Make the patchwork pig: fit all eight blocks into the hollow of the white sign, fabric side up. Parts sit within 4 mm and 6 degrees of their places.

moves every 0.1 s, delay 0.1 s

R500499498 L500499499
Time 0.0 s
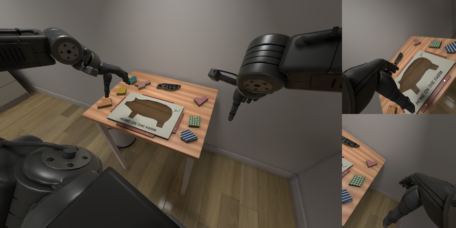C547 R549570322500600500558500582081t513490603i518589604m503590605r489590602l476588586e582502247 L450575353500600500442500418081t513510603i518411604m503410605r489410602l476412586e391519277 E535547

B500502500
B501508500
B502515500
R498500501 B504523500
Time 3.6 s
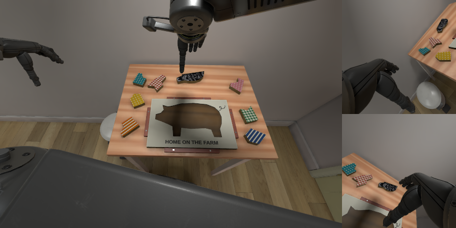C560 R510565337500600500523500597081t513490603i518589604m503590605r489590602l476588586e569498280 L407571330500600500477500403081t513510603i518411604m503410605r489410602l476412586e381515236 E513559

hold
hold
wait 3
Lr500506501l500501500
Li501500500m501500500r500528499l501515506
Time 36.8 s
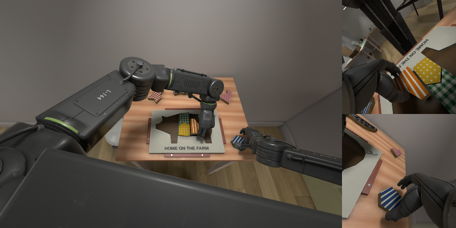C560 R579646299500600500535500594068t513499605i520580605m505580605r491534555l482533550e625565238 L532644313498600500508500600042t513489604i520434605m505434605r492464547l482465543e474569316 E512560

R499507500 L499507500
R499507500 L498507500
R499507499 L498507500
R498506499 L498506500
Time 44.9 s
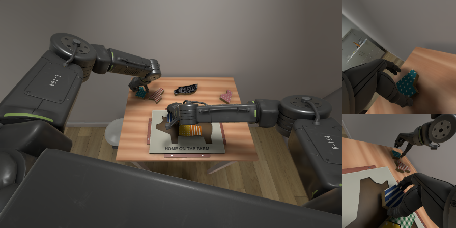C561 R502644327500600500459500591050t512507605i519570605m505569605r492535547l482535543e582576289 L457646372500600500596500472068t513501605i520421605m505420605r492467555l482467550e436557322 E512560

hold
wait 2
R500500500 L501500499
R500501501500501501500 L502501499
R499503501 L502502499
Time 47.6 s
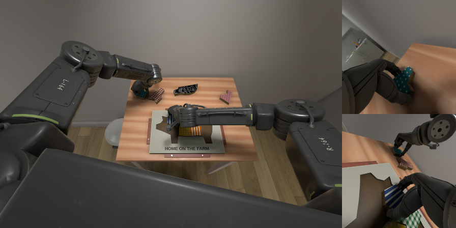C561 R503650328499600500460500592057t512503604i520573605m505572605r492536547l482535543e581578289 L458652372500600500596500472052t513494605i520430605m505430605r492467555l482467550e439562322 E512560

Rt500496500r500499505l501498505 Lt500498500i499501500m500501500
Rr500500503l500500503 Lt500491500i499503500m500502499r500500499l500500499
Rr500500502l500500503 Lt500484499i499504500m500504499r500500497l500500498
R500498499r500500502 L500498499t501483499i500506500m500506499
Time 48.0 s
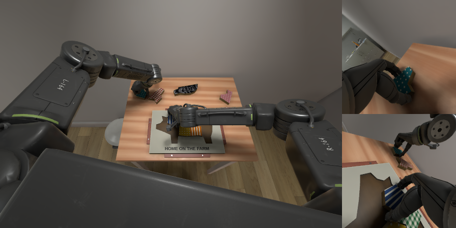C561 R503650328499600500460500592069t512498604i520580605m505580605r492534552l482534547e581578289 L458652372500600500596500472050t513494605i520432605m505431605r492467555l482467549e439562322 E512560

R500494499 L500493499t501484498i500508499m500508498l501500498
R501487499r500500502 L500486499i499510499r500500498l501500498
R506478500499499499500r500500502l501499501 L502477499500502499500m499509499r500500498
R513473502498498498500r500500502 L504471500499506497500t501484499i499509499m499508499r500500498l500500498
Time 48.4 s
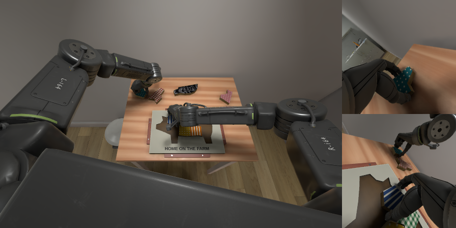C561 R503647328499600500460500592069t512498604i520580605m505580605r492534554l482534549e582578289 L458650372500600500596500472049t513493604i520432605m506432605r492467552l483467547e438561322 E512560

R525477505496495497500 L508471501497513493500e482476499
R538484508495493495500 L512474502495521489500i500508499r499500498l500500498e481477499
R552491512493490494500 L519481502492529486500
R562494516492487493500 L524487502490536484500
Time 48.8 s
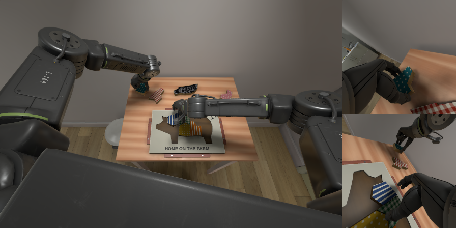C561 R512641330503600496455505589069t512498604i520580605m505580605r492534555l482533550e587570289 L461641373508600496590491458049t513493605i520432605m505432605r492467550l482467545e433554322 E512560

R567495519493486492500e527463492 L527491500489540485500r500499499l500499499
R567495520494485492500e523465492 L530493499489543486500
R564496520496485493500e517472493 L531494496489543489500
R561497521498484494500e515477492 L533495494489544491500
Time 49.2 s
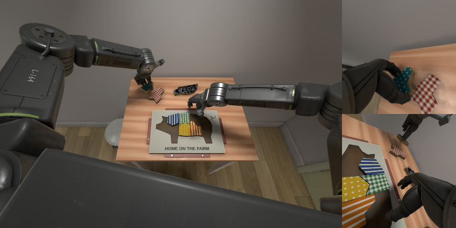C561 R533640336513599489443517580069t512498604i520580605m505580605r492534555l482533550e596559286 L470638372518596477562471427049t513493605i520432605m505432605r492466548l482466544e427551321 E512560

R557497522500484495500 L535496491490543494500r500499499l500499499
R553498522501484496500 L536497489491543496500
R550499523503484497500 L537497485493543498500
R547500523504484499500 L538498483495544499500e520503504
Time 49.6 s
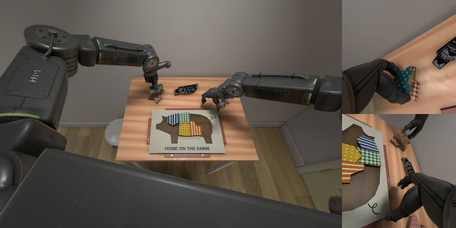C561 R551639343520598491431521569069t512498604i520580605m505580605r492534555l482533550e601553283 L481637369508591460520459411049t513493605i520432605m505432605r492465548l482465543e429552321 E512560

R543500523505484500500 L539499479498544499500
R539501524507484502500 L540499477500544499500r500499499
R536501524508484504500 L541499473502543499500
R533503525509485505500 L540500471504543498500
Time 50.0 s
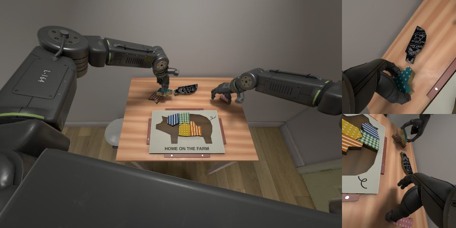C561 R563639350521598498421518559069t512498604i520580605m505580605r492534555l482533550e604557280 L491637364491590458481457412049t513493605i520432605m505432605r492465547l482465543e434553322 E512560

R528507525509485506500 L541501468506543496500e514501502
R523512523509486507500 L541501466507543494500
R517515519507489507500 L541502463508543492500
R512516513506492506500 L541502460508543490500
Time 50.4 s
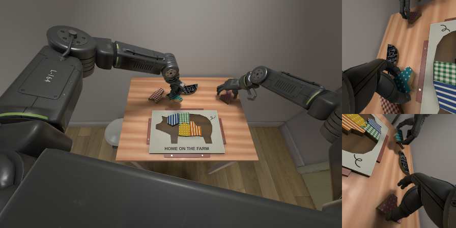C561 R573642360512599511411506544069t512498604i520580605m505580605r492534555l482533550e602567279 L505637353475593473436464432049t513493605i520432605m505432605r492464547l482465543e439553323 E512560

R506512507504495504500 L541503458508543487500
L541504456507543484500e504511499
L540505455506541481500
L537506458505538481500
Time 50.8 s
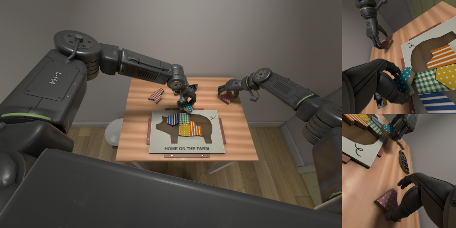C561 R575646363507599515408500540069t512498604i520580605m505580605r492534555l482533550e597573281 L517639343479597491410477463049t513493605i520432605m505432605r492464547l482465543e441556323 E512560

L530510465503530483500
L522513473501522486500
L513511483500513491500
L506507491500507495500
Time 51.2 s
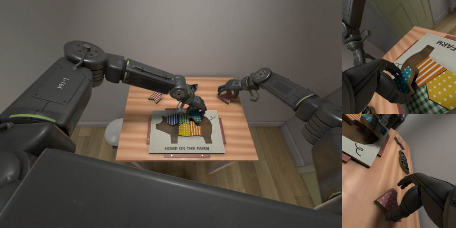C561 R575646363507599516408500539069t512498604i520580605m505580605r492534555l482533550e597574281 L529642331497600500400497500049t513493605i520432605m505432605r492464547l482465543e442562322 E512560

L502502496
hold
hold
hold
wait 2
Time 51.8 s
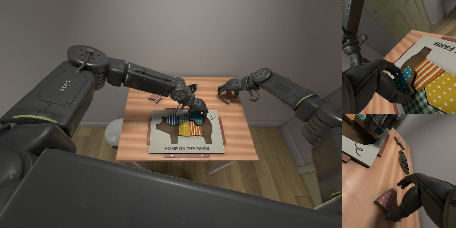C561 R575646363507599516408500539069t512498604i520580605m505580605r492534555l482533550e597574281 L530643329500600500400500504049t513493605i520432605m505432605r492464547l482465543e442564322 E512560

R498498499
L498500498
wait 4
R499500498
R500501498500499500500 L501500498500499500500
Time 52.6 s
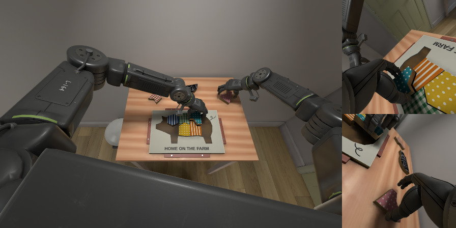C561 R575646363507599516408500539069t512498604i520580605m505580605r492534555l482533550e597574281 L530644329500600500400500504049t513493605i520432605m505432605r492464547l482465543e442564322 E512560

R500503498 L502502498
R500505498 L501504498
R500506499 L500504499
R499507499 L499505499
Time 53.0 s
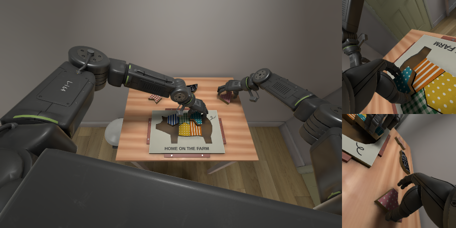C561 R575647363506599516408500539069t512498604i520580605m505580605r492534555l482533550e596574281 L530645329500600500400500503049t513493605i520432605m505432605r492464547l482465543e443565322 E512560

R499507498 L499505498
R499507498 L499505497501500501500
R499505498 L500504498501500505500
R499504499 L501503498501500509500
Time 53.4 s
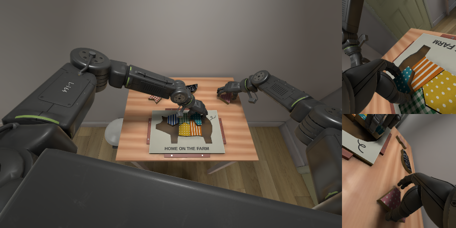C561 R575650363506599516408500539069t512498604i520580605m505580605r492534555l482533550e595576281 L530646329499600500400499503049t513493605i520432605m505432605r492464547l482465543e443566321 E512560

R499504499 L502503499501500512500e524490503
R499504499 L502503498501500513500
L501501499501500510500
R500501498 L500500499
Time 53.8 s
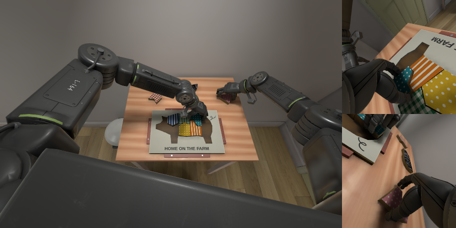C561 R575651363506599516408500539069t512498604i520580605m505580605r492534555l482533550e593577282 L530648329487599501401487503049t513493605i520432605m505432605r492464547l482465543e449564322 E512560

hold
hold
hold
Rt500504500i500496500m500497500 Lt500488499i499506499m500505499
R499499499500499499500t500505500i500495500m500495500 Lt500497500i500502500m500502500
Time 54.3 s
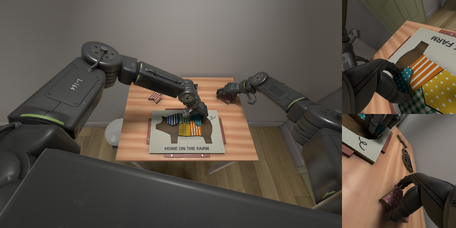C561 R575652363506599516408500539069t512498604i520580605m505580605r492534555l482533550e593577282 L530648329483599501401483503049t513493605i520432605m505432605r492464547l482465543e452563322 E512560

Rt500505500i500495500 Lt500501500i500499500m500499500
Rt500505500i500495500m500495500 Lt500501500i500498500m500498500
Rt500505500i500495500m500495500 Lt500501500i500498500m500498500
Rt500505500i500495500m500495500 Lt500502500i500497500m500497500
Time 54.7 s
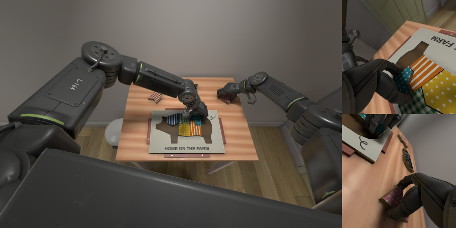C561 R575652363507599516407501538058t513503604i520574605m505575605r492534555l482533550e593577282 L530648329483599501401483503052t513495605i520431605m505430606r492464547l482465543e452563322 E512560

Rt500505500i500495500m500495500 Lt500505500i500493500m500494500r500500501l500500501
Rt500501500i500499500m500499500 Lt500504500i500494500m500494500r500501503l500501503
Rt500507500i500497500m500498499r500500499 Lt500501500r500502506
Rt501513499i500495500m500495499r500500497l500500498 Ll500502505
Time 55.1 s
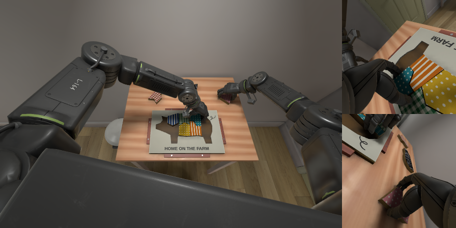C561 R575652363507599516407501538052t513506604i520570605m505571606r492534555l482533550e593577282 L530648329483599501401483503060t513498605i520426605m505426606r492464547l482465543e452563322 E512560

Rt501517499i500493500m500493499 Lr500500503l500500503
Rl501500498 Lr500499503
Rt501516498i499491499m500491498r500500498l501500498 L497499499r500500502l500500501
Rr500500498 L494499499r500501502l501501502
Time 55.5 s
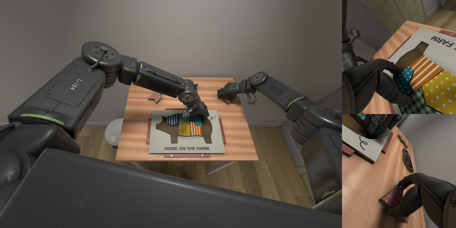C561 R575652363507599516407501538050t513508605i520571605m505571605r492534553l482533548e593577282 L530648329483599501401483503062t513498605i520424605m505423606r492466553l482466548e452563322 E512560

Rr500500498l500500498 L493499499
Rm500492499r500500498l500500498 L494498499
L497493499
Rr499500498l500501498 L498488499500499500500
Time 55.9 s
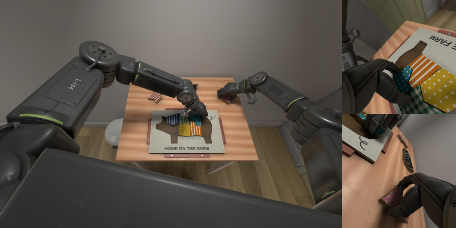C561 R575652363507599516407501538050t513507604i520570605m505570605r492534550l483533546e593577282 L529648329484599502401483503062t513498605i520424605m505423606r492467555l482467550e450562323 E512560

L498482500500497500500
L496480502500494501500
Rr500501499l500501499 L492484507500488501500
L487490512499480502500
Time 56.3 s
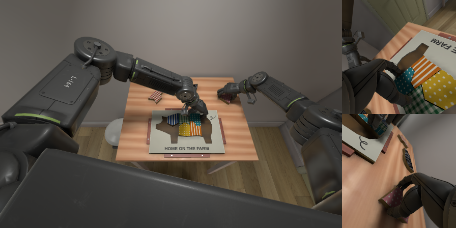C561 R575652363507599516407501538050t513507604i520570605m506570605r491534549l482534544e593577282 L528643329483599501401483500062t513498605i520424605m505423606r492467555l482467550e448559323 E512560

L482495518499472502500
R499498498 L478497522499465502500
R499493498r500501499 L475498524500461502500
R498486498501501500500 L474498526500460501500
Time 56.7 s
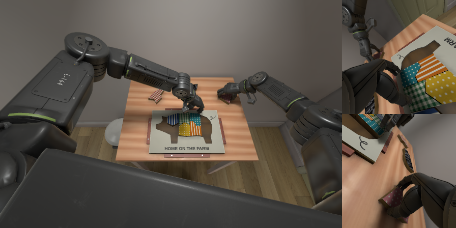C561 R575652363507599516407501538050t513507604i520570605m506570605r492535548l482535543e593577282 L524641334482598495405481474062t513498605i520424605m505423606r492467555l482467550e444557323 E512560

R495477497 L473498526500459501500e484503498
R490471494500499500500e517481496 L473498526500459500500e486503497
R479471488500497500500e518478494 L473499526501459500500e487504498
R466475481500496500500e517480494 L473499526501458499500e488505498
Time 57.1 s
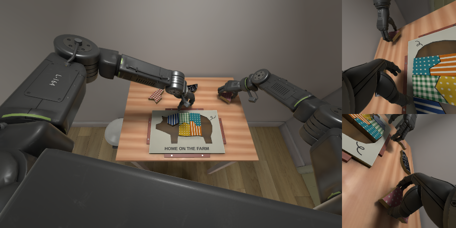C561 R574646362507598516408500538050t513507604i520570605m506570605r492535547l482535543e597574280 L516640342484598487426479436062t513498605i520424605m505423606r492467555l482467550e438558323 E512560

R452484474500495500500e514484494 L473499525502458499500
R442491468500493501500e508488498 L473499525502459499500
R435496465500492501500e502489502 L473499525503459499500
R432498464500492501500 L473499525504459499500
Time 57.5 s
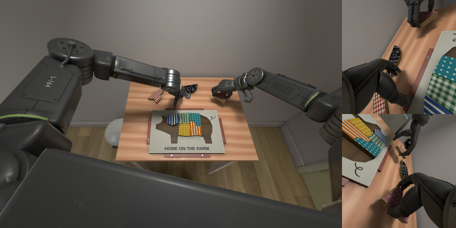C561 R564640357507598517406501534050t513507604i520570605m506570605r492535547l482535543e603567278 L508640350491598482457480412062t513498605i520424605m505423606r492467555l482467550e435560322 E512560

R431499463500492501500 L473500525505459500500
R431499463500492501500 L472500525505459500500
R431499463500491500500e482490518 L473500524506459501500e508506501
R431499464500491500500e476489522 L474501524506459502500e515497503
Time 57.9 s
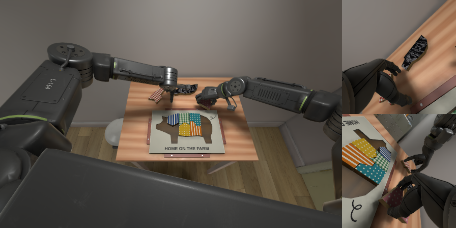C561 R543640346505598518403500526050t513507604i520570605m506570605r492535547l482535543e602564281 L500640358500599484500484401062t513498605i520424605m505423606r492467555l482467550e434562321 E512560

R432499464500491500500e472490523 L474501523506459503500e523488506
R432499463500492501500e468494523 L475501523506459503500e531483507
R432499463500492501500 L476503523507460504500e536485506
R432499463500492501500 L478506522507463505500e536496503
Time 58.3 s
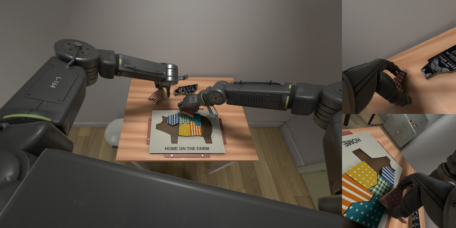C561 R518640334503598518401501516050t513507604i520570605m506570605r492535547l482535543e594561288 L491641367504600492549491413062t513498605i520424605m505423606r492467555l482467550e439560322 E512560

R435500465500492501500 L482510518506470505500
R440503467500493500500 L487512513504478504500
R451507473500494500500 L492509507
R464509479 L496505502
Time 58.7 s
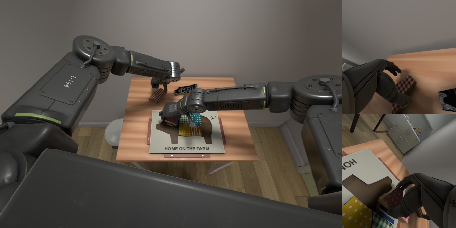C561 R499640325502598518400500508050t513507604i520570605m506570605r492535547l482535543e582563294 L485644374502600498575498434062t513498605i520424605m505423606r492467555l482467550e449560323 E512560

R478507487500497501500 L499501500501498501500
L500500499
hold
R499500498
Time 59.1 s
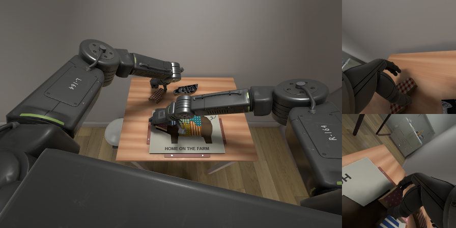C561 R488643319501598518400500503050t513507604i520570605m506570605r492535547l482535543e576568295 L484646375500600500580500440062t513498605i520424605m505423606r492467555l482467550e451561323 E512560

hold
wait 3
R501500499
R502500499 L501499499
hold
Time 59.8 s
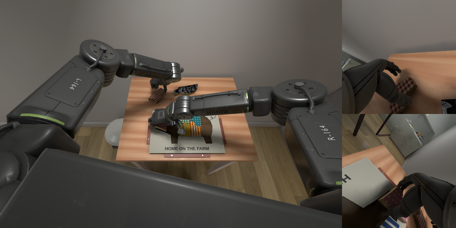C561 R487643318500598518400500503050t513507604i520570605m506570605r492535547l482535543e575568295 L484646375500600500580500440062t513498605i520424605m505423606r492467555l482467550e451562323 E512560

hold
hold
hold
R500501499 Lt500495500i500505500m500505500
R500503500500500499500 L501501500
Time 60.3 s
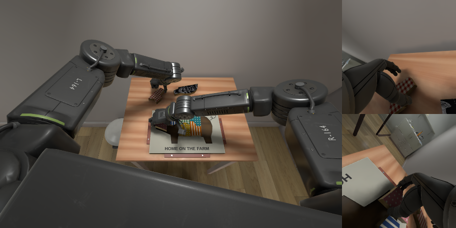C561 R488643318500598518400500503050t513507604i520570605m506570605r492535547l482535543e576568295 L484646375500600500580500440062t513498605i520424605m505423606r492467555l482467550e451562323 E512560

R500505500 L501503500i500505500m500505500
R500506499 L501505500t500496500i500505500m500505500
R500506499 L500506499t500496500m500504500
R501506498501500500500 L500507499t500499500i500501500m500501500
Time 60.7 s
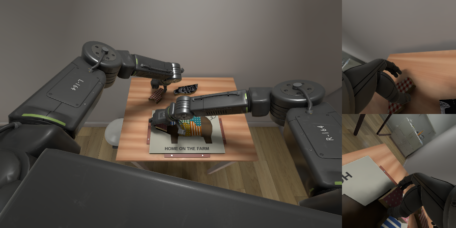C561 R488645319501598518400501503050t513507604i520570605m506570605r492535547l482535543e575568295 L484647375500600500580500440050t513492605i520430605m505430606r492467555l482467550e452562322 E512560

R501507498 L500507498t500495500i500503500m500503499
R501507498 L500506499t500501500i500501500m500501500
R501507499 L500506499t500494500i500503500m500504500
R500506499500501500500 L500506499t500499500i500499500m501500500
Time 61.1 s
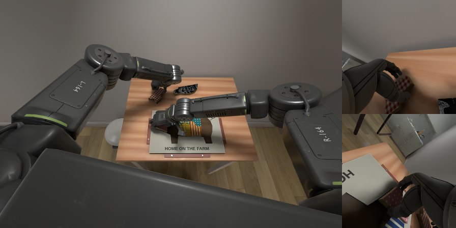C561 R488647319501598519400501503050t513507604i520570605m506570605r492535547l482535543e575570294 L484649375500600500580500440045t513490605i520433605m505432605r492467555l482467550e452564322 E512560

R500505499 L500505499t500499500i500499500
R499504499 L500504499i500499500m500499500
Lt500501500
hold
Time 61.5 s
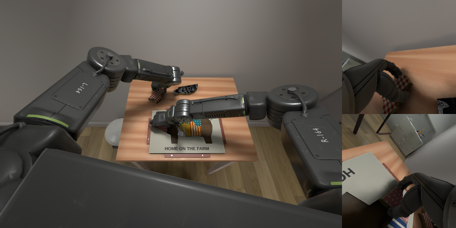C561 R488649319501598519400501503050t513507604i520570605m506570605r492535547l482535543e574572294 L484651375500600500580500440044t513488605i520432605m505433605r492467555l482467550e453566322 E512560

hold
Rt500516499i500492500r500501500 Lt500499500m500501500
Rt500508500i500496500m500497500 Lt500495500i500505500m500505500
Rt500499500i500501500m500501500r500499500 L500499498500501500500
Rr500499500 Lt500495500i500505500m500505500
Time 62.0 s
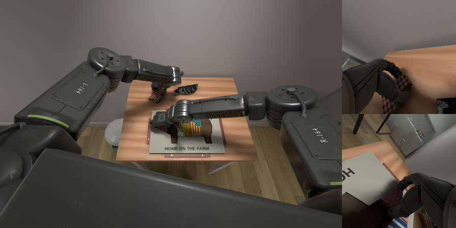C561 R488649319501598519400501503050t512507604i520570605m506570605r492536547l482535543e574572294 L484652375500600500580500440042t513488605i520433605m505434605r492467555l482467550e453566322 E512560

Rt500499500i500502500m500502500 Lt500495500i500505500m500505500
Rt500498500i500502500m500502500 Lt500495500i500505500m500505500
Rt500497500i500504500m500503500 Lt500496500i500505500m500505500
Rt500496500i500506500m500504500r500500501l500499502 Lt500500499i500505500m500501500
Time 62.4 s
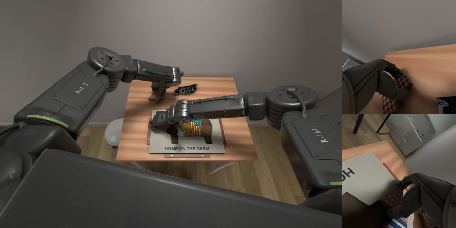C561 R488649319501598519400501503055t513505604i520572605m506573605r492535547l482535543e574572294 L484652375500600500579500439030t513482605i520440605m505440605r492467555l482467550e453566322 E512560

Rt500498500i500504500r500499505l500499504 Li500506500
Lt500493499i500502500m500503499
Lt501483496i499505498m500507497r500499498l500500499
Rr500500502l500500501 L500499499t502475493i498508497m500511496r500500497l500500498
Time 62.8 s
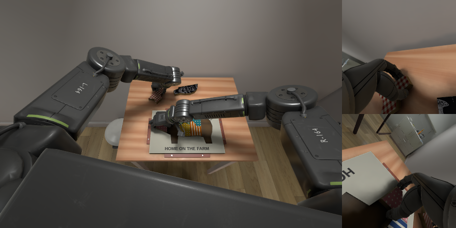C561 R488649319501598519400501504062t513502604i520577605m506576605r492534551l482534546e574572294 L484652375500600500580500439028t513483604i520444606m505441605r492467555l482467550e453566322 E512560

Rr500500502l500500501 L500498499t502476493i498510497m500511496
R500494498l500500501 L500493499i499511497r500500498l501500498
R501487498r500500503l501499503 L500487499r500500498l501500498
R505478500500501500500 L499478498499502499500m499512496r500500498
